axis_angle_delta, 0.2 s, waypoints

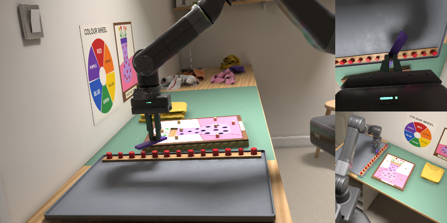R 647 -143 92, 0 0 -100, 94 -35 0, 11. Base. Camera 733 960 420, -12 -97 -23, -98 14 -10

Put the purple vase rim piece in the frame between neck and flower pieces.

position: -3.1 -7.9 0.1; rotation: -0.01 0.00 -1.00 54.2; gripper: 0.7
